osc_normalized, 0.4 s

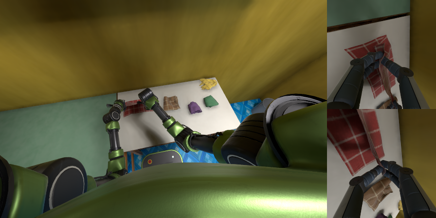R 569 2 82, 63 -14 -76, 74 -18 65, 0, tips 0 -5 147, 12 6 148, -12 7 148. L 570 219 81, 49 -3 -87, 83 -30 48, 0, tips 0 4 146, 12 -5 148, -12 -5 147. Base. Head -11 63. Camera 95 -11 853, 45 -9 -89, -19 -98 0

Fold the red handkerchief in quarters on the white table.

[-0.123, -0.003, -0.162, 0.038, -0.009, 0.027, 1.00, 0.000, 0.000, 0.000, 0.000, 0.000, 0.000, 0.000, 0.000, 0.000, -0.120, 0.000, -0.159, -0.020, -0.074, -0.002, 1.00, 0.000, 0.000, 0.000, 0.000, 0.000, 0.000, 0.000, 0.000, 0.000, 0.000, 0.000, 0.000, 0.000, 0.000]
